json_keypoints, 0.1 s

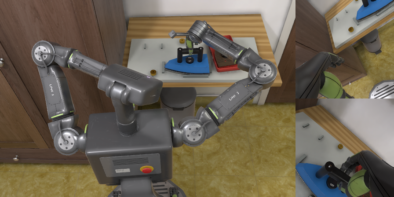R 501 -278 139, 2 0 -100, 100 -5 2, 17, tips 15 30 124, 24 62 125, 6 62 125, -10 42 56, -22 42 51. L 231 -7 132, -12 0 -99, -99 0 12, 96, tips 15 12 123, 21 -106 124, 4 -106 125, -13 -107 122, -28 -104 102. Base. Camera -554 -100 1074, 64 3 -77, -4 -100 -7
{"right": {"points": [498.7, -278.4, 258.8, 482.9, -277.0, 138.5, 519.7, -279.0, 139.2], "thumb": [15.4, 30.3, 123.8], "index": [24.1, 62.1, 125.4], "middle": [5.9, 62.2, 125.4], "ring": [-9.7, 42.1, 56.0], "little": [-21.9, 41.9, 50.6]}, "left": {"points": [245.2, -7.6, 251.3, 173.1, -7.5, 139.2, 288.3, -7.3, 125.1], "thumb": [15.1, 12.0, 123.1], "index": [21.1, -105.7, 124.2], "middle": [4.0, -106.2, 125.3], "ring": [-12.5, -106.9, 121.5], "little": [-28.1, -104.4, 102.2]}, "base": [0.0, 0.0, 0.000]}

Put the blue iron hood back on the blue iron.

{"right": {"points": [498.2, -278.1, 250.3, 489.8, -277.1, 130.1, 511.7, -278.2, 130.5], "thumb": [16.4, 46.2, 118.4], "index": [22.6, 53.6, 122.4], "middle": [5.9, 54.1, 121.8], "ring": [-9.7, 43.1, 56.0], "little": [-21.6, 41.9, 50.5]}, "left": {"points": [244.6, -7.4, 251.0, 172.6, -7.3, 138.8, 287.8, -7.1, 124.9]}}
